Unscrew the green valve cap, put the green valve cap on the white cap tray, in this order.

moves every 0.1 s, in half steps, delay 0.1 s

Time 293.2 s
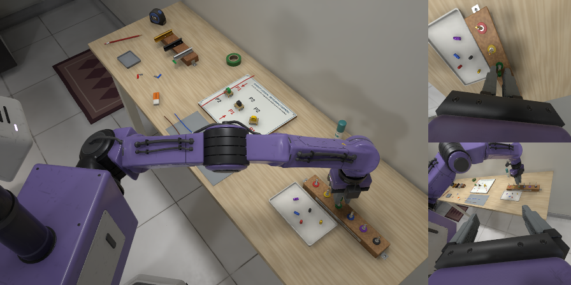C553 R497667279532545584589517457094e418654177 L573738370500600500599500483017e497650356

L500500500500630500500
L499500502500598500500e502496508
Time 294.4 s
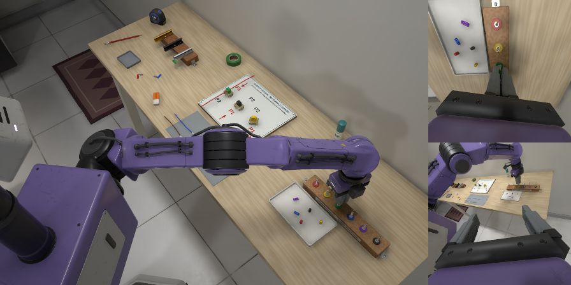C553 R497667279532545584589517457094e418653177 L573738370500600500584500554007e496651354

L500500500500362500500
L500500500500362500500
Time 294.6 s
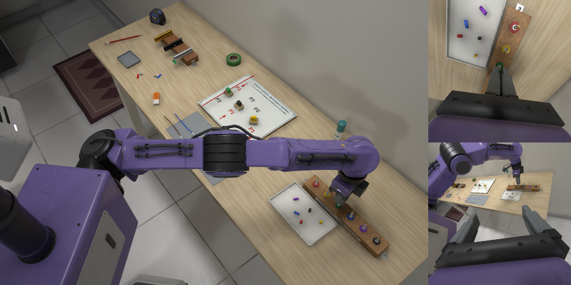C553 R497667279532545584589517457094e418653177 L573738370500600500556500583007e496652353

L500500500500362500500e499510487
L500500500500362500500
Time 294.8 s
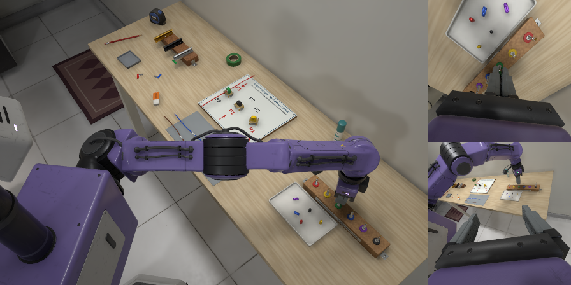C553 R497667279532545584589517457094e418653177 L573738370500600500529500596007e496652353

L502500501500362500500
L502500501500362500500
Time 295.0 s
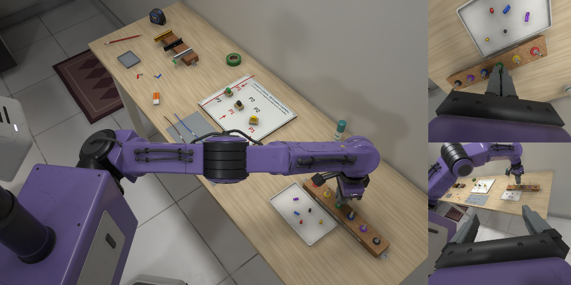C553 R497667279532545584589517457094e418653177 L572738370500600500490500599007e496653352

L502500501500362500500e498510492
L502500501501362498500
